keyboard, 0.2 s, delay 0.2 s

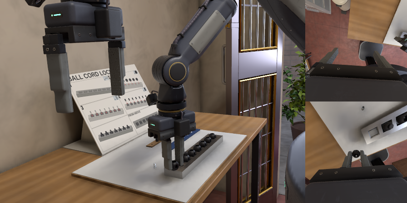R 37 293 680, 0 100 0, 80 0 60, 25. L -87 72 417, 0 100 0, 45 0 89, 110. Camera 369, -1 20 98, 100 5 0

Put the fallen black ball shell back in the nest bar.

R> d6 f5 w26 q7 x6 L> w1
